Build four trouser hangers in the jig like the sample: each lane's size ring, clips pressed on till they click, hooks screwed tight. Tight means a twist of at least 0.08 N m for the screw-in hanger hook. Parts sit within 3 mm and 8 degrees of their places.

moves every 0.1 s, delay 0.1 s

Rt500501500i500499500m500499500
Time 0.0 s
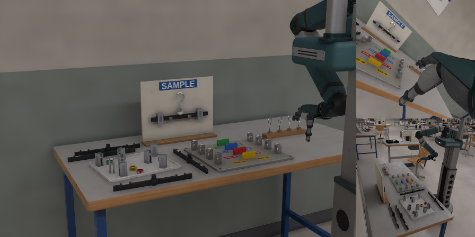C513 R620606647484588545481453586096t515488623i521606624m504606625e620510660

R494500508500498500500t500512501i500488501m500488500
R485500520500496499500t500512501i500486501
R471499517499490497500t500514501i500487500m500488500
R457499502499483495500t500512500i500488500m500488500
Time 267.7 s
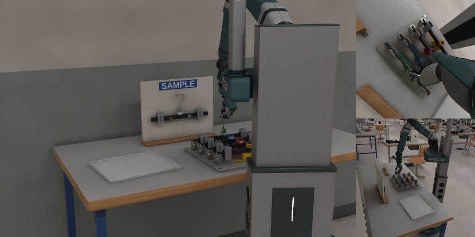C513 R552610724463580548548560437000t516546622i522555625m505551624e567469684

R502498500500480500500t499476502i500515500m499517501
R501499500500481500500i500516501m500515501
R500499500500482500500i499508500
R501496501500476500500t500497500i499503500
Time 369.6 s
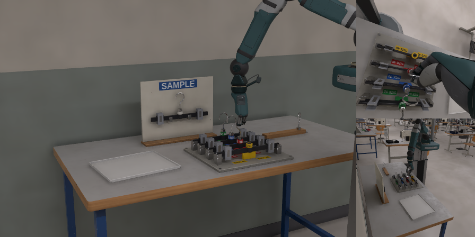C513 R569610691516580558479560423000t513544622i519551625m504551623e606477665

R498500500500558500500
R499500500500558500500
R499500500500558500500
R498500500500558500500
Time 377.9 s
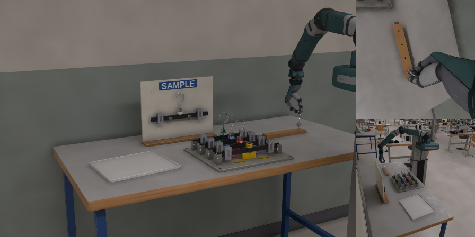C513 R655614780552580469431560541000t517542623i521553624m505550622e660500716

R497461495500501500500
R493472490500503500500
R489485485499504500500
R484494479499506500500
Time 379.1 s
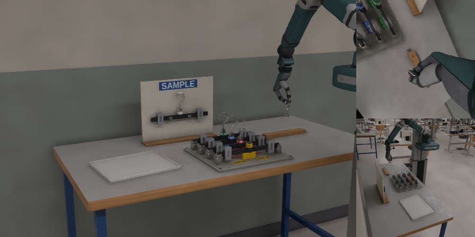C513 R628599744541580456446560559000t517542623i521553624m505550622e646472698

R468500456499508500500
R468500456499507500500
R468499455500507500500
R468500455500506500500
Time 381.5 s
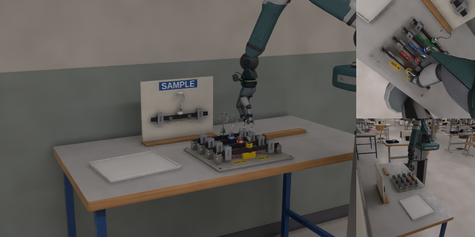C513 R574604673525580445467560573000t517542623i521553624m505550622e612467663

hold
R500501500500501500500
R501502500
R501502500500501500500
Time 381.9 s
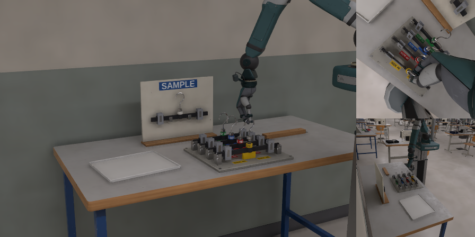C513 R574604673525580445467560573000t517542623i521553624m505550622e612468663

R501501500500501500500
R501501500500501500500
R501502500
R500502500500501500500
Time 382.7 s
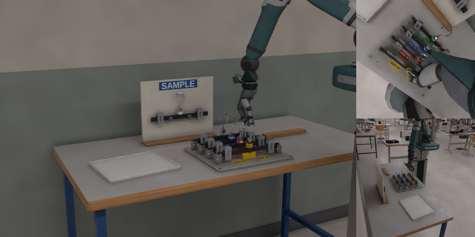C513 R574607673524580444469560573000t517542623i521553624m505550622e611469664

hold
R500501500
hold
hold
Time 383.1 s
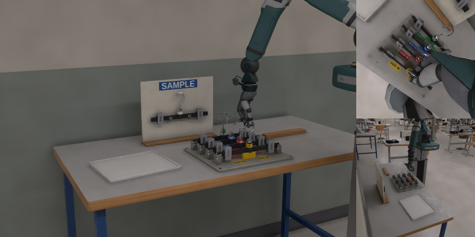C513 R574608673524580444469560573000t517542623i521553624m505550622e611470664

Rm499499499
hold
hold
R500502500m501500500
R501504500500501500500
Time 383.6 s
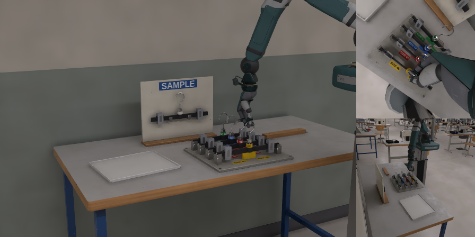C513 R574608673524580444469560573000t517542623i521553624m504550621e611470664

R501503499500509500500m502501501
R501501499500519500500m500500501
R501500500500532500500
R501500501500544500500m499500500
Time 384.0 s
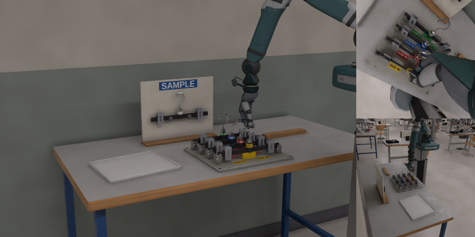C513 R574609672507580440491560579000t517542623i521553624m505550622e611470664

R501500501500549500500
R502500501500550500500m500500499
R502499500500550500500m500500499
R502500500500551500500m500500499
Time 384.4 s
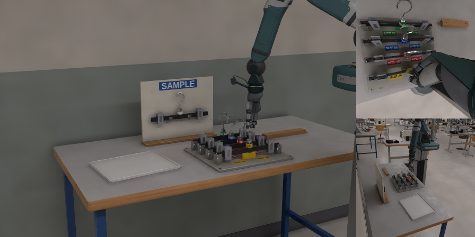C513 R573609673465580451547560564000t517542624i521553624m504550622e612468663

R503500500500551500500
R502500500500550500500
R502500499500550500500m500500501
R502500499500548500500
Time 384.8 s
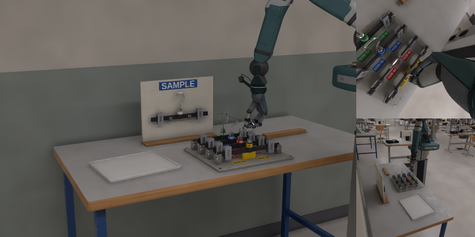C513 R573609674441580489578560514000t517541624i521553624m504550621e611467660

R501498499500536500500m500500502
R501497500500522499500
R501496501500511499500m500499500
R500495500m500500499
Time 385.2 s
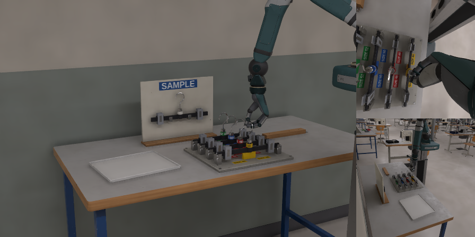C513 R573608675441580512578560484000t517541624i521553624m504550623e611467658

hold
R500499500m500500499
Rm500500499
Rm500499498
hold
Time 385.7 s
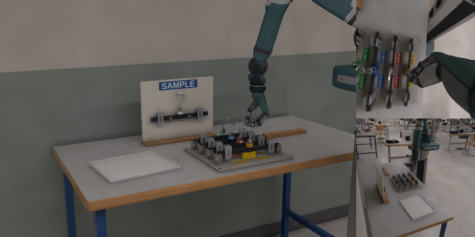C513 R573607675442580512578560483000t517542624i521553624m504550621e611466658

hold
R500502500500487500500t498484501i500515501m500518505
R500503501500475500500t498480501m500528505
R501502502500471500500i500517501m500523503
R500500501500469500500m500508501
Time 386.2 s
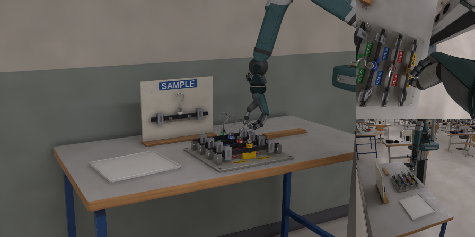C513 R573608675440580498580560502026t515527625i521566625m504571625e611467659

R501495502500464500500i500504500m500498500
R502489504500459501500
R503483507500453501500
R502481509500448500500
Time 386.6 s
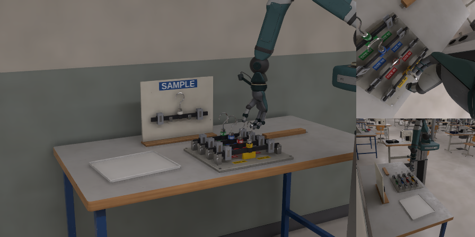C513 R574605675451580466566560546035t515522625i521572625m504573626e615464662

R498485508500445500500
R493491505500444500500
R491497501500444500500
R490500498500444500500
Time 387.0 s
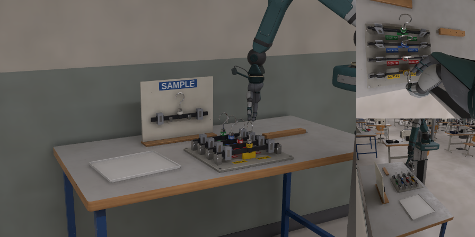C513 R574599677492580440511560579035t515522625i521572625m504572626e617463664

R491500496500443500500
R493500494500443500500
R494500493500444500500
R495500492500444500500
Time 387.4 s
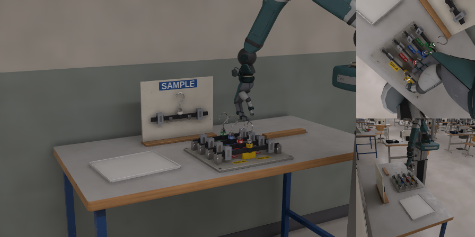C513 R572599675540580455448560560035t515522625i521572625m504572626e613467662

R497500491500444500500
R499499491500444500500
R501500491500443500500
R503500491500444500500
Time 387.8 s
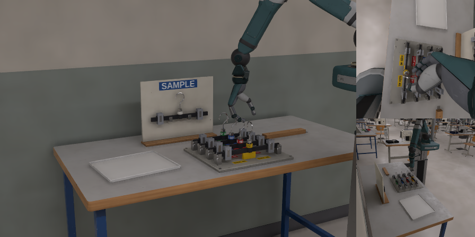C513 R572599673560580500420560500035t515522625i521572625m504572626e610467658

R505500492500444500500
R506499493500444500500
R508500495500444500500
R509500497500443500500
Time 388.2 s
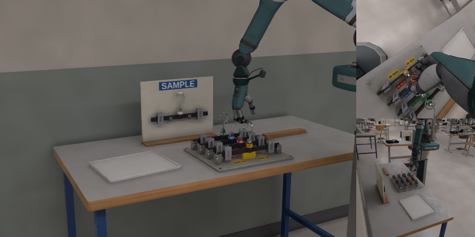C513 R573599672540580545447560440035t515522625i521572625m504572626e611465653

R509500498500444500500
R509500500500444499500
R509501502500443499500
R509503504500444500500
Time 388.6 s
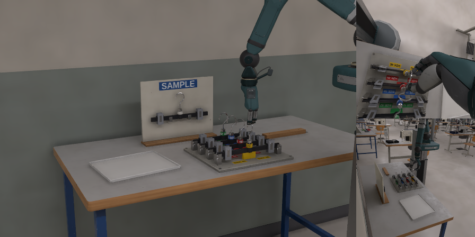C513 R575599672492580560511560421035t515522625i521572625m504572626e613462651

R509509506500444500500
R507513507500446500500
R504512506500461500500
R501508505500478500500
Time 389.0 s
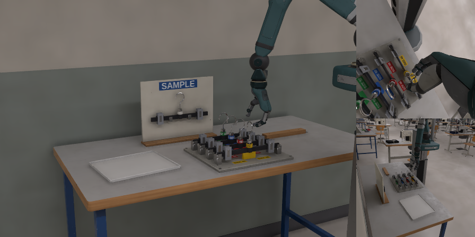C513 R577604673451580536564560453035t515522625i521572625m504572626e613463655

R500504502500491500500
hold
R500500500
hold
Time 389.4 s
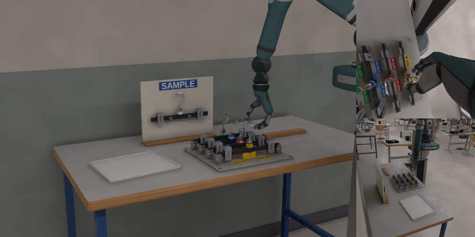C513 R577605674447580529570560461035t515522625i521572625m504572626e613464656

R499500501t500506500i500496500m500494500
R495503503
R492506506t500506500i500496500m500494500
R491507506500501500500t500505500i500496500m500494500
R490504505t500505500i500496500m500494500
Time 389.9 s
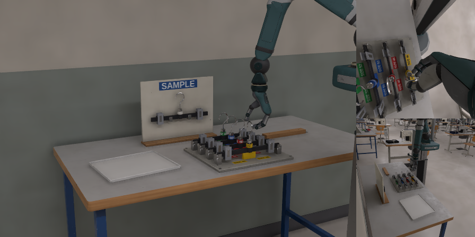C513 R575607676447580529570560461024t515528625i521567625m504566626e611466657

R493503503t500504500i500496501m500494500
R497502502t500505500i500496501m500494500
R498501501t500505500i500495500m500494500
R499501499t500505500i500492500m500494500
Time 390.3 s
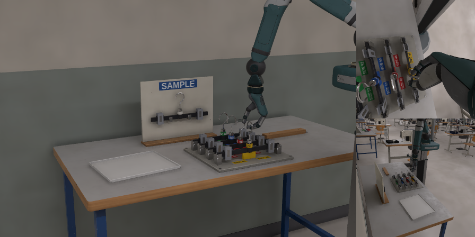C513 R572608677448580530569560461011t515534625i521562626m504558626e610467657

R501502498t500505500i500493500m500494500
R502501498t500505499i500493499m500495499
R501501497500505500500t500504500i500498499
R501501497500514500500t501508497i500493497
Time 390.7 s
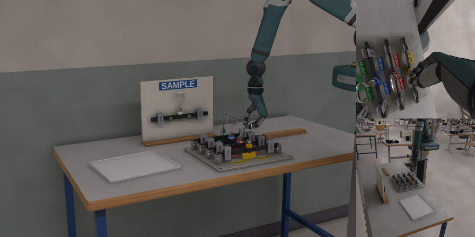C513 R573609676448580530569560460000t515538625i521556626m504551625e610468657

R501501497500531500500t502515494i499489496m500497498
R501500498500546500500t503517492i499487495m500496497
R500500499500554500500t503516494m500496498
R499500499500556500500t502511496i499489496m500497499
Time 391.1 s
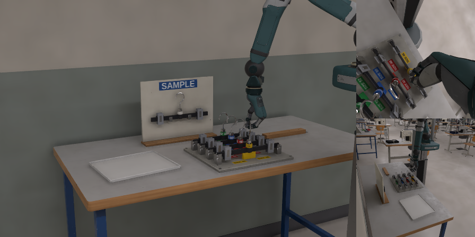C513 R574609676470580552539560431000t515542623i521554625m504549624e608469655

R499500499500556500500t502513495i499487495
R498500499500555500500t503515493i499486494m500497498
R499500499500556500500t503517493i499486494m500497498
R499500500500556500500
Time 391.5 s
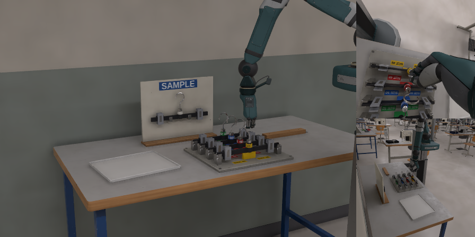C513 R575609675520580557475560424000t515543623i522553625m504548624e607471656

R499500500500555500500
R499500501500555500500
R498500501500556500500
R499500500500556500500m500496498
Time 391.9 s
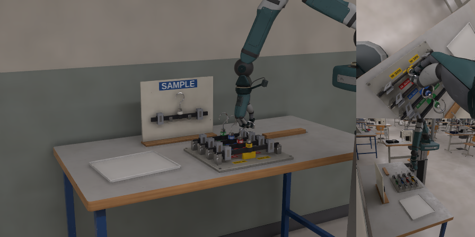C513 R576609674556580524427561468000t515544622i522552625m504549624e607473660

R499500500500556500500
R499500501501556500500
R499500501501555500500
R500500501501555500500
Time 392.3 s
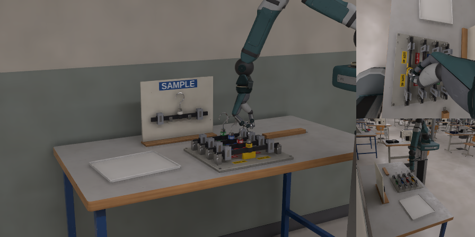C513 R576609673555579474428561534000t515545622i522551625m504548624e608472663

R500500501501556500500
R500500502501556500500
R501500502500555500500
R501500501500555500500
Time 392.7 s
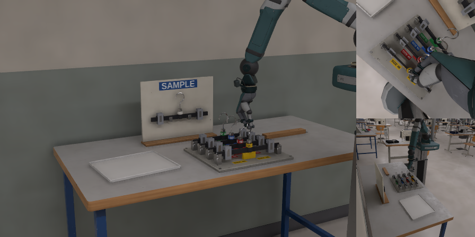C513 R574609672518580442477560576000t515545622i522551625m504548623e611470664

R502500501500556500500t502515494
R502500501500556500500
R502500501500556500500
R502500500500556500500
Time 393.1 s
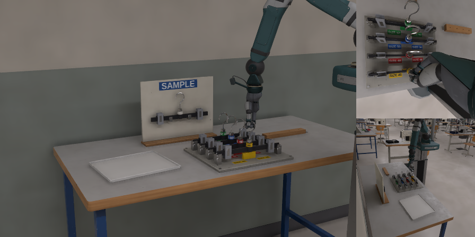C513 R573609673469580448542560568000t515544623i522551625m504547623e612468663

R502501500500555500500
R502501500500555500500
R502500499500556500500
R502500499500553500500t503516493m501496498
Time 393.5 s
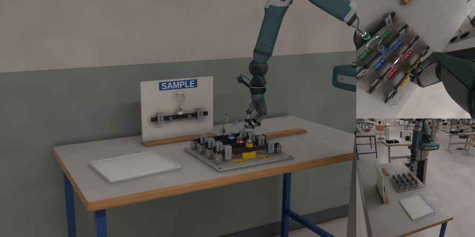C513 R572609674441580489578560515000t515544623i522551625m504548623e611468659

R502500500500532500500
R501500501500511500500
R500500501500502500500
hold
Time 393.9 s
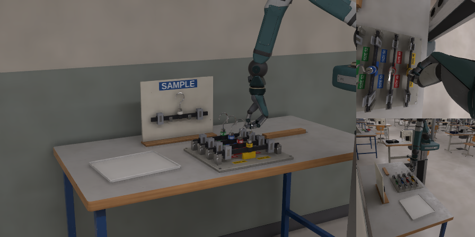C513 R573609675441580512578560484000t515544623i522551625m505548624e610468658

hold
R502500500500490500500t502515493m500496498
R503499501500481500500t502507497i499496498m500503500
R502499501500479500500t501490501i500510501m500513502
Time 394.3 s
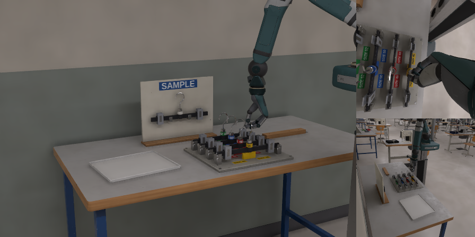C513 R573609675440580507579560491000t515544623i522551625m504548624e611468659

R501499501500480500500t500479502i501520502m500518502
R500499501500481500500t500478502i500514500m500519501
R500497501500480500500i499511500
R500493502500471500500t500494500i499505499
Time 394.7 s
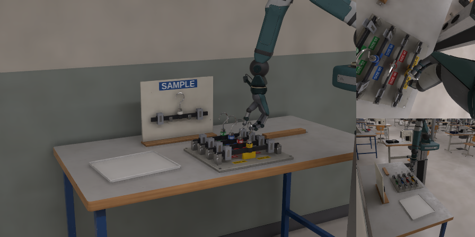C513 R573609675441580488579560515028t515524625i522567626m504568625e612467660

R501488504500461500500
R502483507500454500500
R501481509500449500500
R497485508500446500500
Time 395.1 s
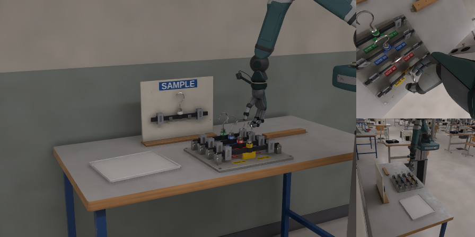C513 R574603676458580457556560557035t515521625i521572625m504572625e617463663

R493491505500444500500
R491497501500443500500
R491499498500443500500
R492500496500443500500
